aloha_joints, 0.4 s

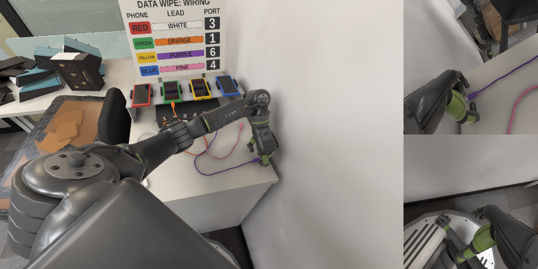R joints -17 3 -1 26 27 0 65, 43 -219 411, 12 58 -81, 9 -82 -57, 96, tips 15 -12 123, 21 106 124, 4 106 125, -13 107 122, -28 104 102. L joints 51 16 -42 70 -100 102 96, 472 81 897, 0 1 -100, 55 84 0, 23, tips 16 -20 106, 17 -73 108, 6 -43 74, -10 -40 66, -22 -39 60. Torso joints 469. Base. Head 37 50. Camera 83 46 1433, 51 38 -77, 60 -80 0
[0.886, 0.287, -0.733, 1.216, -1.754, 1.775, 1.675, 0.24, 0.016, -0.020, 0.106, 0.017, -0.073, 0.108, 0.006, -0.043, 0.074, -0.010, -0.040, 0.066, -0.022, -0.039, 0.060, -0.295, 0.049, -0.018, 0.456, 0.479, -0.006, 1.128, 1.00, 0.015, -0.012, 0.123, 0.021, 0.106, 0.124, 0.004, 0.106, 0.125, -0.013, 0.107, 0.122, -0.028, 0.104, 0.102, 0.469, 0.000, 0.000, 0.000, 0.639, 0.873]

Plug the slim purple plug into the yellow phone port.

[0.867, 0.283, -0.744, 1.213, -1.768, 1.747, 1.648, 0.24, 0.016, -0.020, 0.106, 0.017, -0.073, 0.108, 0.006, -0.043, 0.075, -0.010, -0.040, 0.066, -0.021, -0.039, 0.060, -0.295, 0.049, -0.018, 0.456, 0.479, -0.006, 1.128, 1.00, 0.015, -0.012, 0.123, 0.021, 0.106, 0.124, 0.004, 0.106, 0.125, -0.013, 0.107, 0.122, -0.028, 0.104, 0.102, 0.469, 0.000, 0.000, 0.000, 0.638, 0.873]
